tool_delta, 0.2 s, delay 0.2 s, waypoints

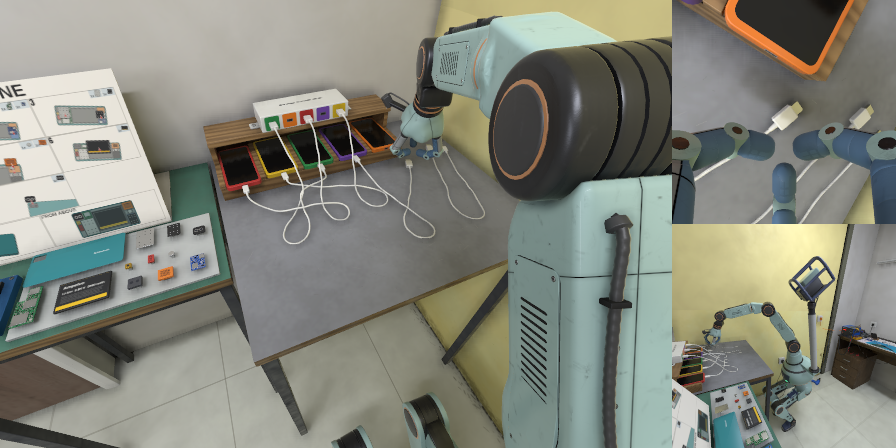R 189 408 628, 4 93 37, 91 -19 37, 16, tips 0 -16 133, 14 8 133, -14 8 132. Base. Head -22 47. Camera 466, 0 73 68, 100 0 0

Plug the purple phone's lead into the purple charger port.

R494499537500500500501t500500500i500500500m500500500 B500500500 E500497
